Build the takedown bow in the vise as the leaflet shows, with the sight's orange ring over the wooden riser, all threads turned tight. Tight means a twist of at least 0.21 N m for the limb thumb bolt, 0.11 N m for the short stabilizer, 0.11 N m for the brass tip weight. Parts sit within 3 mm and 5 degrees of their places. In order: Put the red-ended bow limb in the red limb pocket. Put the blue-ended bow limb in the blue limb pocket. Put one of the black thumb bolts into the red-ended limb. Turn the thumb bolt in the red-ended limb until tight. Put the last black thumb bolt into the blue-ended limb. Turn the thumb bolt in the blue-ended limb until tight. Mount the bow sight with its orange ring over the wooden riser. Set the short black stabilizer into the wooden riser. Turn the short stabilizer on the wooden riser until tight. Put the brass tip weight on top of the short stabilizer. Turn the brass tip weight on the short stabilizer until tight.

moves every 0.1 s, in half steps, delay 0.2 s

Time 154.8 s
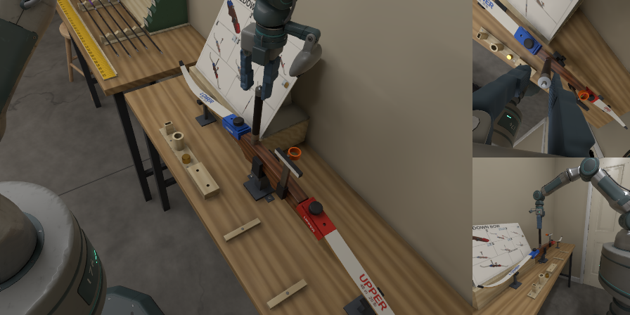C549 R522628412499600500588501453037e449530360

R495496512502376500500
R492498511500378500500
R489496511501378498500
R485496507501378498500
R483496505501378501500
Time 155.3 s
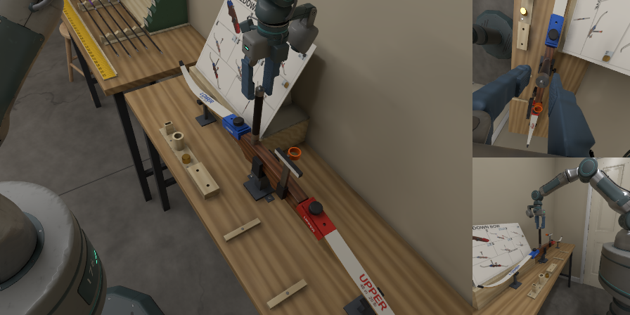C549 R522628416499600500582500558037e449532362

R482498501501378502500
R483498499500378500500
R484496493502378500500
R484496489500378500500
R486498486500378500500
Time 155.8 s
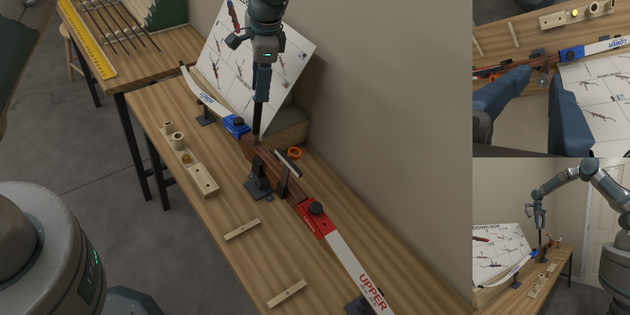C549 R518628417500600501484499599037e447530362

R487498486500376500500
R491498484500376500500
R495496482500378500500
R498496480500378500500
R503496482500378500500
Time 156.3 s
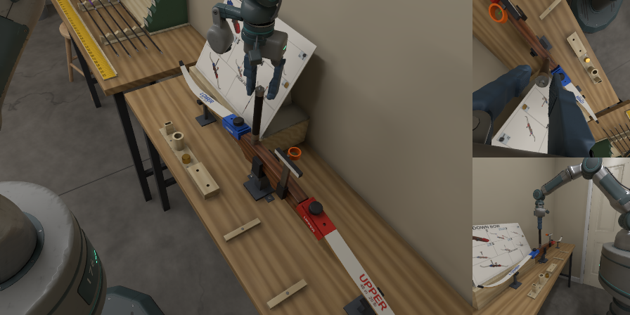C549 R515628415500600501404500529037e445527360

R504498484500378500500
R508498486500378500500
R509498487500378500500
R512496489500378500500
R514498492500378500500
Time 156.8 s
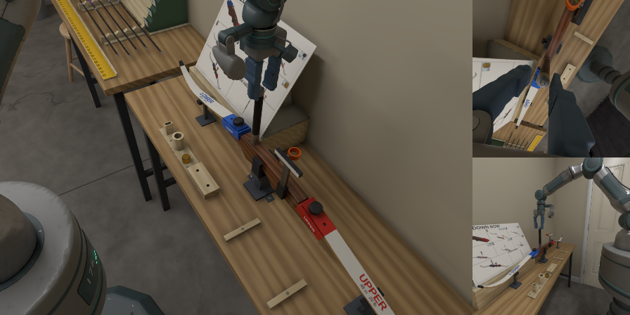C549 R516628411500600501432500427037e445527358

R514498498500378500500
R510498501500404500500
R501496504500450498500
R497496503501486498464
hold
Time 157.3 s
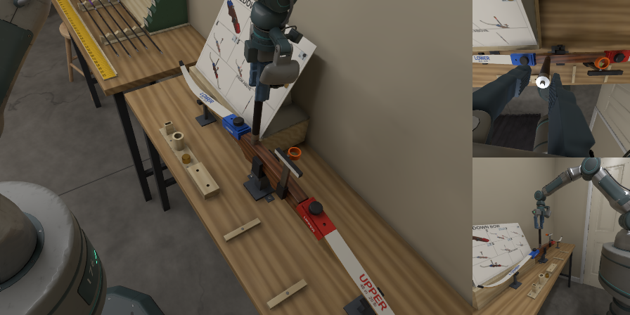C549 R520628410499600500529501404037e448529359

hold
R498498499
hold
hold
R495498496502526501500
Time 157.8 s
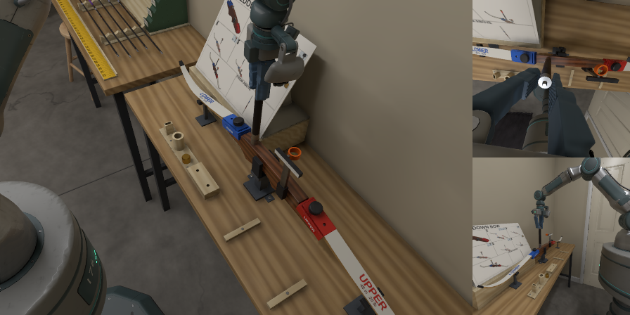C549 R520628411500600500535500406021e447529359

R491498497502574501500
R488498498502610501500
R486498500502622500500
R488498501502622500500
R489498504502622499500
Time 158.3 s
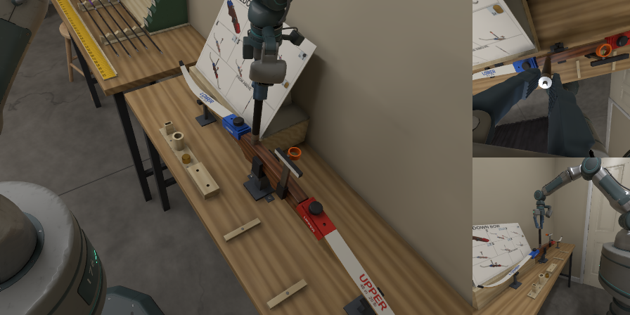C549 R519628411500600500490500401021e446528359

R490498506502622499500
R491498508501622499500
R495498508503622499500
R496498509503622499500
R501498510502622498500
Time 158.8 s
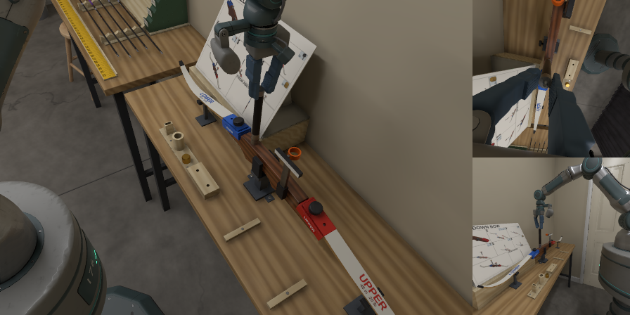C549 R517628412499600500406499465021e445528360

R503498510500624500500
R505498509500624500500
R506498506501622497500
R507498504500622497500
R509498501498622499500
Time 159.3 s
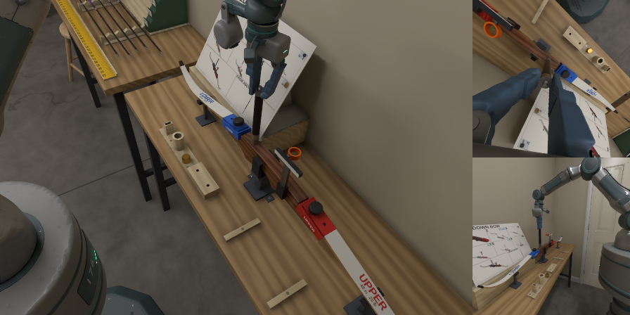C549 R517628415499600500428499569021e446529361

R509498499498622499500
R510498498498622500500
R510498493498622498500
R508498491498624499500
R506498490497624499500
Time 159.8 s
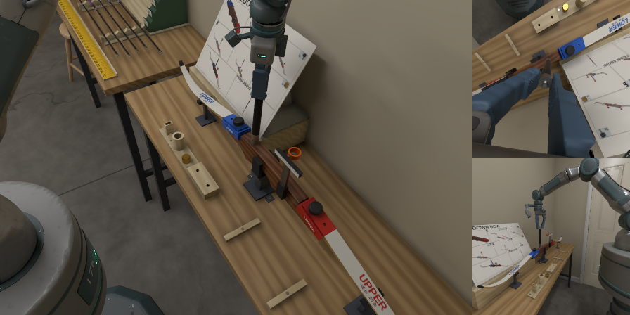C549 R520628416499600501530499596021e448531362

R505498487499622501500
R502498487499622502500
R499498487499622502500
R496498487498622502500
R493498486498622502500
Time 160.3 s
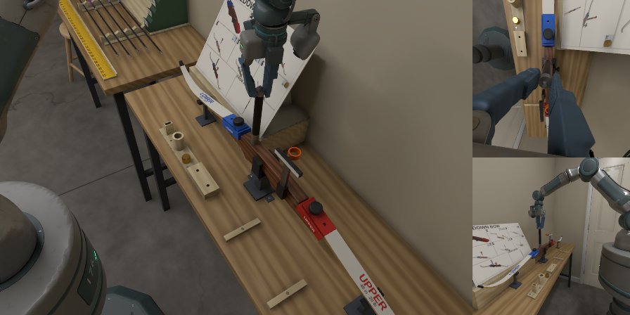C549 R522628414500600501599500515021e449530361

R495498489501596502500
R496498493501550502500
R498498497
hold
hold
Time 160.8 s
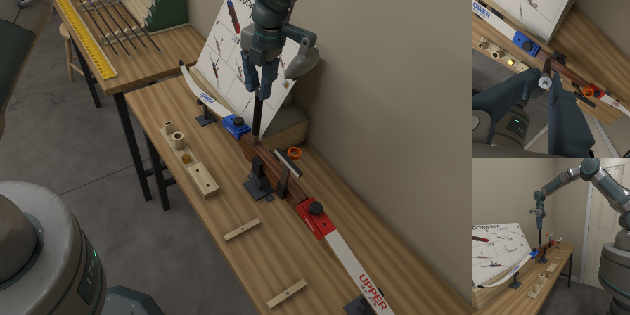C549 R521628412500600501575500434021e448529359

R497498497500500500515
hold
hold
hold
R501498499501476501500
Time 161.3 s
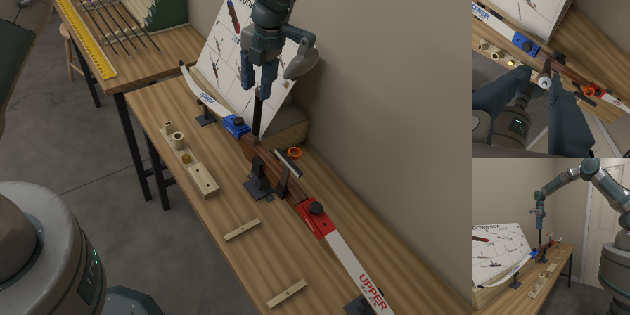C549 R521628412500600501574500433036e448529360

R507498502501432501500
R509498505500398500500
R505496509500386500500
R499496511500386500500
R497496512502386500500
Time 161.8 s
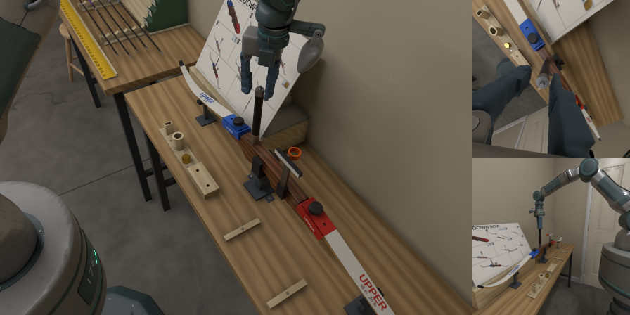C549 R523628413499600501598501480036e449531360

R493498511502386500500
R491498510501386498500
R489496507501386498500
R486496506500386500500
R484496502501388502500
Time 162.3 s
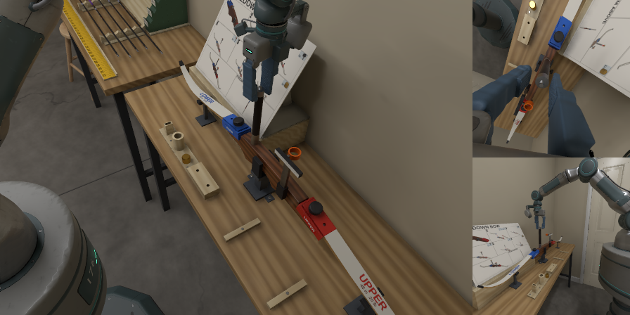C549 R522628416500600501567500574036e449532362

R482498499501388502500
R483496496500386500500
R484498494500386500500
R485498491502386500500
R488498488502386501500
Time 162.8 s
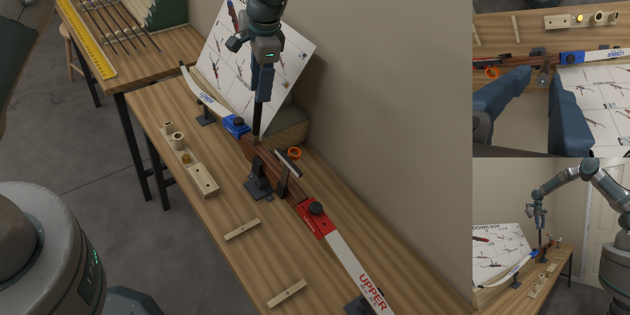C549 R518628417500600500471500596036e447530362

R490496486500386500500
R491496484500388500500
R496496486500412500500
R503496490500456500500
R505498495500488500465
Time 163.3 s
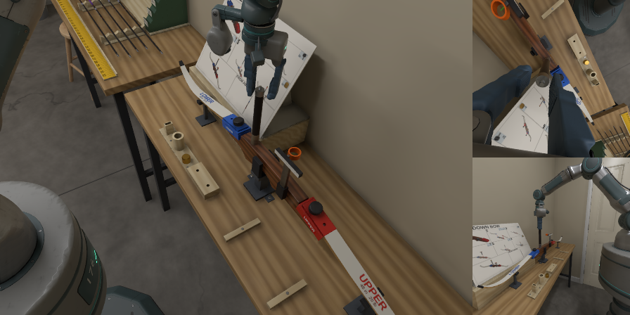C549 R515628414499600501403499526036e445528360

hold
hold
hold
hold
hold
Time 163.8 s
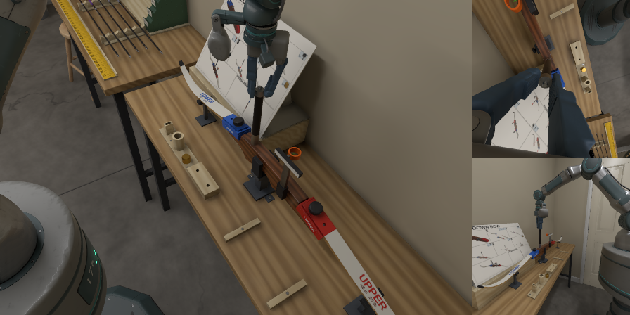C549 R516628414499600501401499515021e446528360

R498496498500524498500
R501496504500568498500
R501496506500602498500
R504496505499612498500
R505496504499614498500
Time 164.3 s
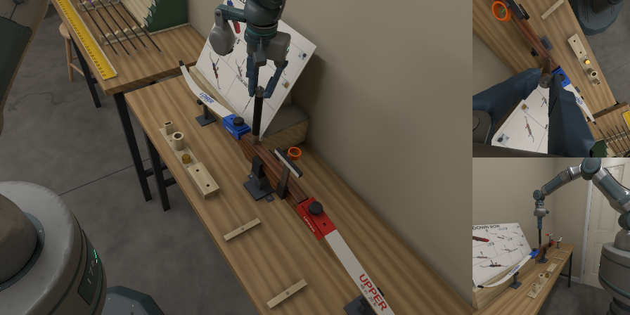C549 R517628414499600501407499536020e446528360

R506496503499614499500
R507496500498614499500
R507496499498614499500
R509496497498614500500
R508496496498614500500
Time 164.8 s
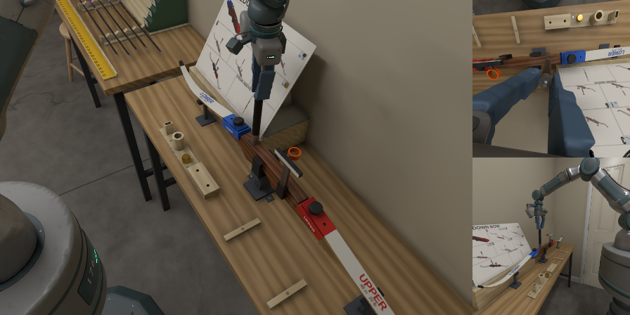C549 R519628416499600501493499600020e447530361

R507496494498614500500
R505496491498614501500
R503496490498616501500
R503496487499616499500
R501496487498618499500
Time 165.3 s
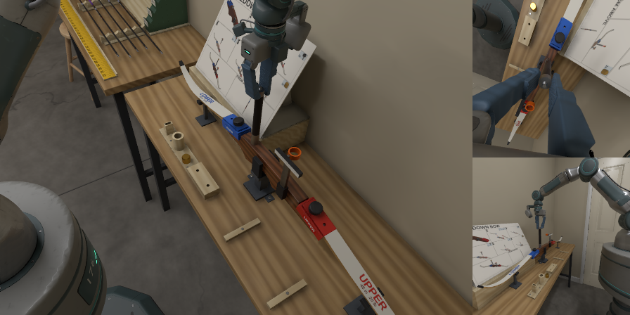C549 R521628415499600501581500558021e449531361

R499496485497616501500
R495496487500616502500
R495496486500616500500
R493496490500594500500
R494496494501548502500
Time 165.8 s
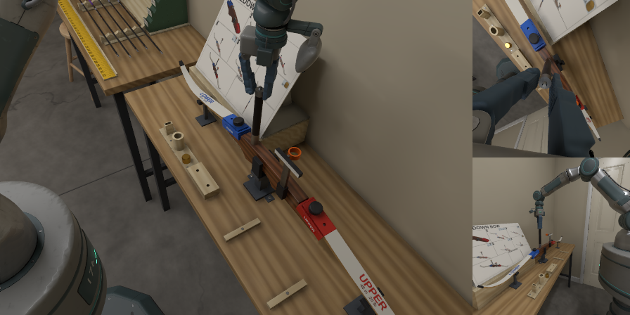C549 R522628412500600501592500460021e448530360

hold
hold
R497496497501502502515
hold
hold
hold
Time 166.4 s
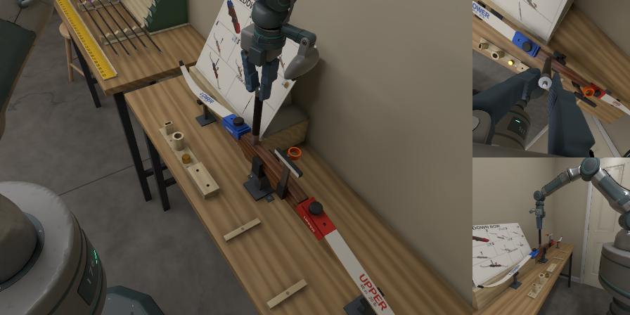C549 R521628412500600501575500434021e448529360

hold
R499498496
R502498493
hold
hold
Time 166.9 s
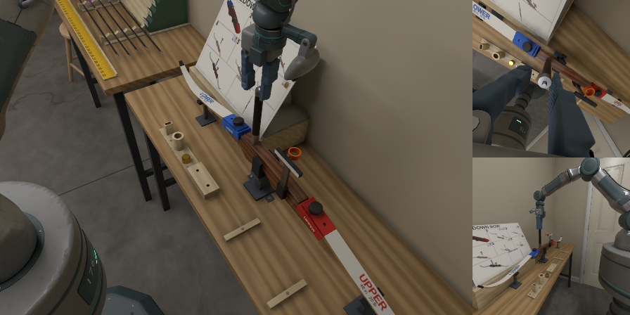C549 R521628411499600501575501433036e448529359

hold
R499474499
R497452497500500500506
R490434498500498500500
R479436500500494500500
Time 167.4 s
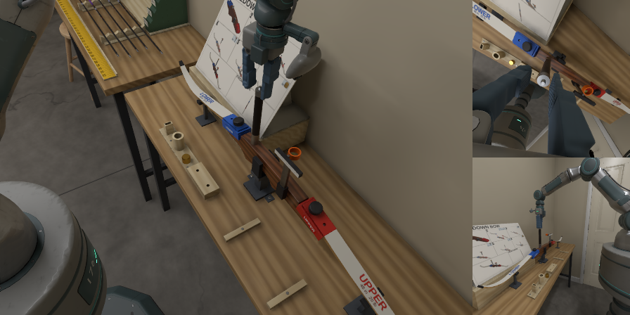C549 R522627411499600501575501433036e448529359

R460462509500482500500
R441498511500464500500
R434528513500436500500
R435542514500414500500
R440550514500402500500
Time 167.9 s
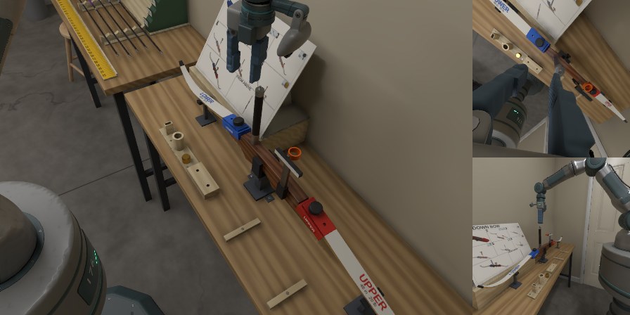C549 R512617413500600501586501449042e441524357

R445550512500398500500
R449550509500396500500
R449552509502396500500
R451554511502396501500
R453554509502396501500
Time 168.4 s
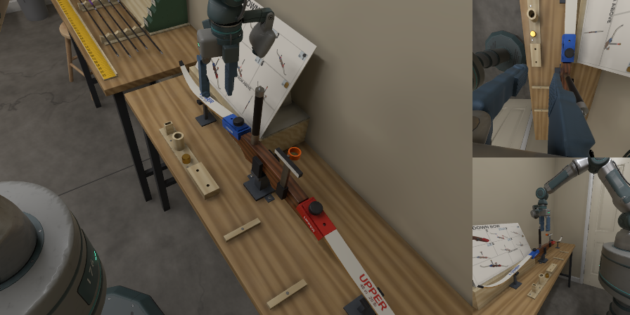C549 R498631417500600500593500536042e436522359

R453554509500396500500
R454556508500396500500
R455558510500396500500
R458558508501396502500
R459558508500396502500
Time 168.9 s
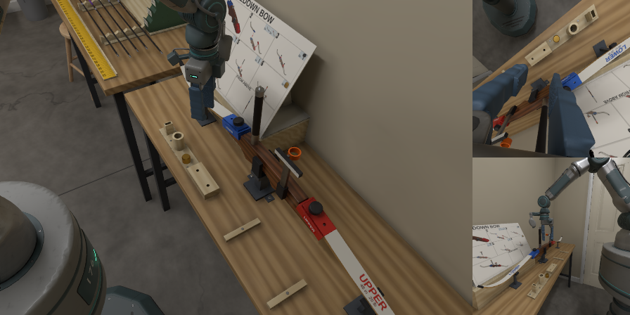C549 R486646420500600500524500597042e434523364

R460560508502396500500
R459560509502396500500
R460560506500396500500
R464562506500396500500
R465564506500398500500
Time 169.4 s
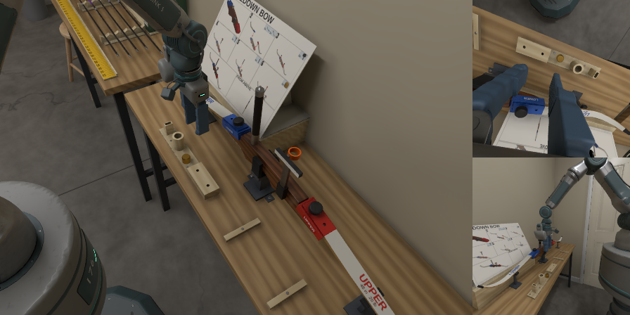C549 R475663423500600500435499576042e434528371

R465568508503398501500
R464574508502402499500
R468584505500424500500
R474586505500450500500
R484570502502474500500
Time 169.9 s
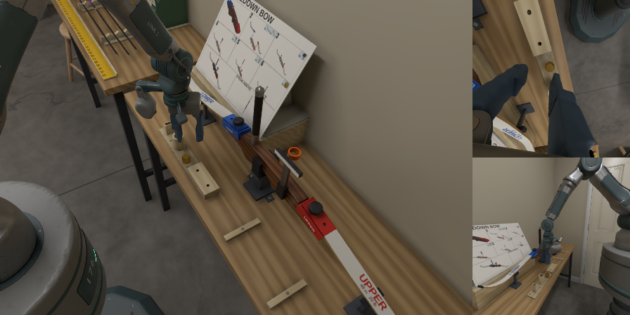C549 R467680425500600501400500503042e436536381

R492546499
R497522497
hold
hold
hold
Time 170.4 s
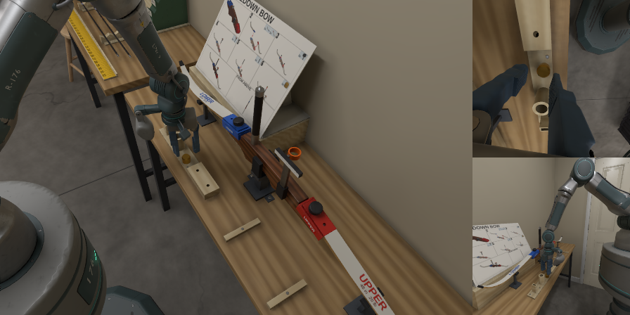C549 R463696426500600501402500480042e439546389

R502508492
R505520487
R503530486
R502530492
R502524498
R504518499
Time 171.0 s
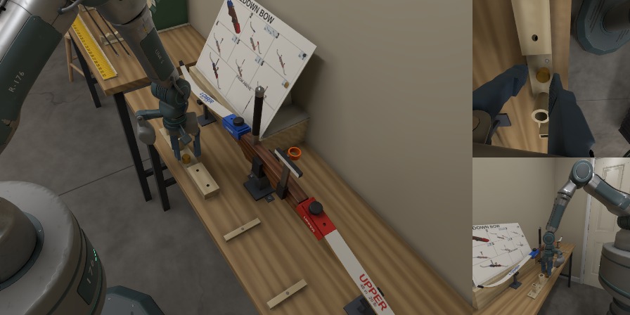C549 R464699425500600501402500480042e441549390

R502508498
hold
hold
R498498498500500500460
R498498498500500500460
R498498498500500500460
